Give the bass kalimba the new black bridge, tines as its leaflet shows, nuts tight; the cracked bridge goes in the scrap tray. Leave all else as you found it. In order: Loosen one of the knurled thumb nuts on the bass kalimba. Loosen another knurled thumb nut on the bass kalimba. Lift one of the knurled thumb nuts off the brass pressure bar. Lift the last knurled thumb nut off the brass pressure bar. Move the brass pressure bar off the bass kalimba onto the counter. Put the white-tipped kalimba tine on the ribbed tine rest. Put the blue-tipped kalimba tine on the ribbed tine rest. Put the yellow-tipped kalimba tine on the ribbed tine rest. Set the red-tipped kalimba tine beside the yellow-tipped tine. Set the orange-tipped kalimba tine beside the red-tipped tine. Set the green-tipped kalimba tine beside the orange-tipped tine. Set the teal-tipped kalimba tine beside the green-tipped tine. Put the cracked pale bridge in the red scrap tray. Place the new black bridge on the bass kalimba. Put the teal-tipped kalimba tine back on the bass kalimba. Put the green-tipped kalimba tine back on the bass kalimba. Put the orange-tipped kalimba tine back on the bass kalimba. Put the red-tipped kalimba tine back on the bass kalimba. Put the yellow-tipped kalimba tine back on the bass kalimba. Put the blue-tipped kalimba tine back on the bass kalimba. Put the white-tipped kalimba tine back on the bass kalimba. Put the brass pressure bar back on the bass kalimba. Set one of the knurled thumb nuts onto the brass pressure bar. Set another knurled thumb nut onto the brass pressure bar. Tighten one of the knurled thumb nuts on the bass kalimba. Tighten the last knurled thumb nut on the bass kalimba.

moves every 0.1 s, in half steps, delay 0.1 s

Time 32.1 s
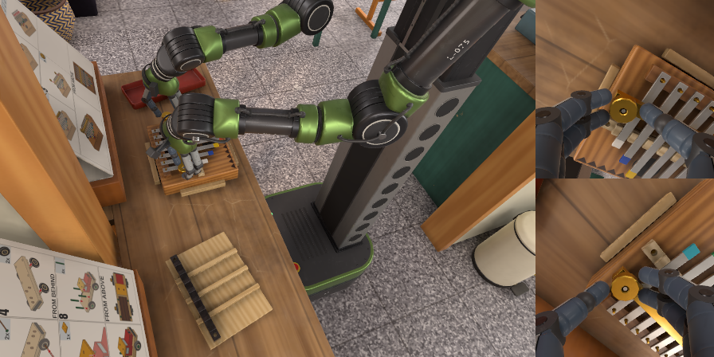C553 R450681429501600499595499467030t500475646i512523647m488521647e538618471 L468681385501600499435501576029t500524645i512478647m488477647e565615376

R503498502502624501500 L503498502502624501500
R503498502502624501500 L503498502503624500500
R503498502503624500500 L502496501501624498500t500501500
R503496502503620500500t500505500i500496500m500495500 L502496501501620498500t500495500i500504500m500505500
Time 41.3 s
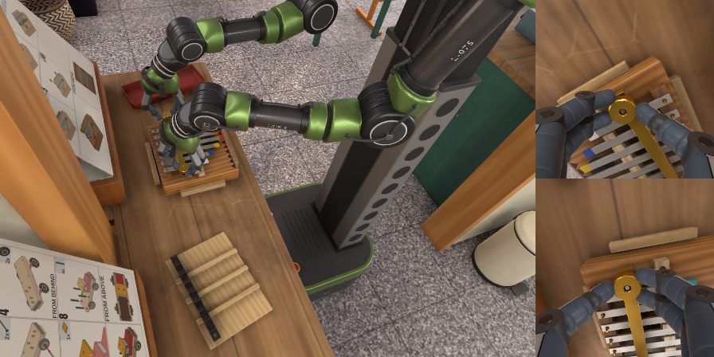C553 R450680428500600500596500529019t500482645i512519647m488518646e543619475 L468681385500600501403500523019t500518644i512483646m488482646e571617378

hold
Ri500489496
Rt500510496i500490497m500492497
Rt500509497i500491497m500493497 L502496501
Rt500508497i500492497 L502494501
hold
Rm500493498
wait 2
R502498501500518500500t500504499i500496499m500496499 L502494501500518500500t500495499i500504499m500505499
R503498502500540500500t500499500i500499500m500499500 L503494502500540500500t500501500i500501500m500501500
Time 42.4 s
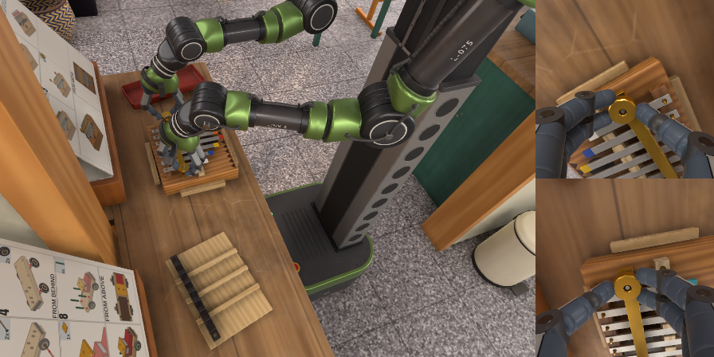C553 R450680428500600500596500529020t500482645i512519647m488518646e543619475 L468681385500600500403500523019t500518644i512483646m488482646e571617378

R503498502500572500500t500499500i500502500m500501500 L503496502500570500500t500501500i500499500m500498500
R503498502500596500500t500497500i500503500m500503500 L503496502500596500500t500502500i500497500m500497500
R502500501502612501500t500497500i500504500m500504500 L502498501500612500500t500503500i500496500m500496500
R502500501502620501500t500494500i500505500m500505500 L502500501500620500500t500503500m500496500
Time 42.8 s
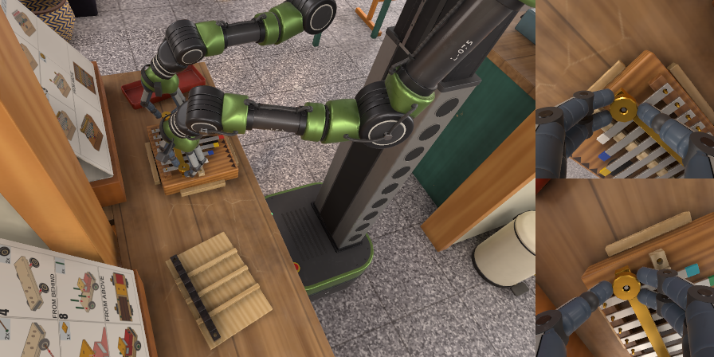C553 R450680428501600499600499499024t500479645i512521647m488519647e541619473 L468680385500600500414500551023t500521645i512481646m488480646e569617377

R500498500502622501500t500495500m500504500 L502498501502622501500
R500496500502624501500m500503500 L503498502502624501500t500502500i500497500m500498500
R502496501502624501500 L502496501503624500500t500502500i500497500m500498500
R503498500503624500500 L503496502503624500500t500502500i500497500
